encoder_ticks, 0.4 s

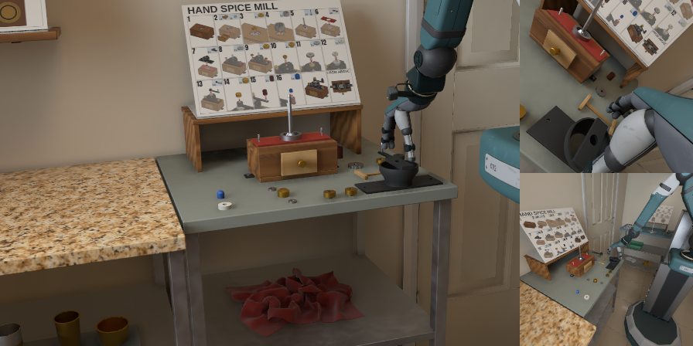R joints 90 27 129 -14 0, 78 -478 922, 0 -1 -100, 0 -100 1, 96, tips 15 -10 124, 21 104 125, 4 104 126. Torso joints 672. Base. Camera 689 749 1273, -23 -93 -28, -97 25 -5
3068,2357,3520,1890,2050,96,15,-10,124,21,104,125,4,104,126,672,0,0,2048

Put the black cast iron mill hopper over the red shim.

3069,2399,3513,1856,2049,96,15,-10,124,21,103,125,4,104,126,672,0,0,2048
